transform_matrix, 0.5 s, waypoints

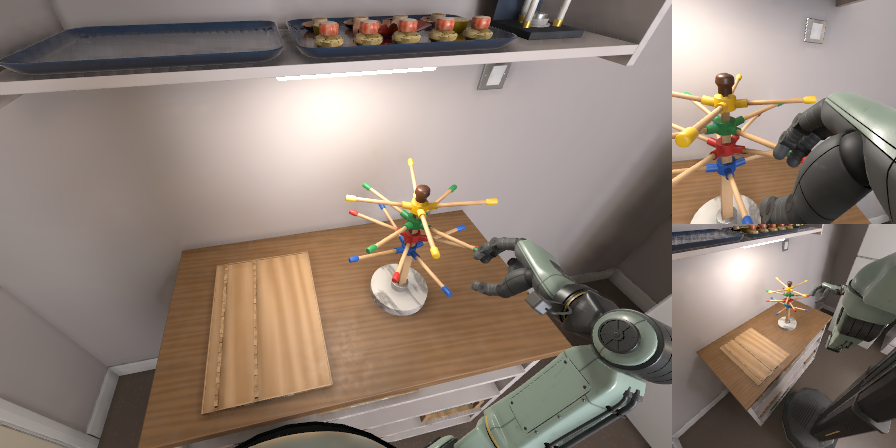R 422 -378 342, 52 31 -79, 79 -53 31, 45, tips 19 25 149, 31 87 150, 9 91 150, -13 48 80. Base. Head -11 43. Camera 113 -15 821, 72 -14 -68, -19 -98 0
matrix: 0.324 0.790 0.521 0.422 0.788 -0.530 0.313 -0.378 0.523 0.310 -0.794 0.342; gripper: 0.045; thumb: 0.019 0.025 0.149; index: 0.031 0.087 0.150; middle: 0.009 0.091 0.150; ring: -0.013 0.048 0.080
base: 0.000 0.000 0.000
head: -0.191 0.752

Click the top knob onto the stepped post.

matrix: 0.322 0.792 0.518 0.346 0.788 -0.528 0.317 -0.427 0.525 0.306 -0.794 0.353; gripper: 0.060; thumb: 0.019 0.016 0.149; index: 0.031 0.096 0.150; middle: 0.008 0.096 0.150; ring: -0.014 0.048 0.080
head: -0.186 0.761
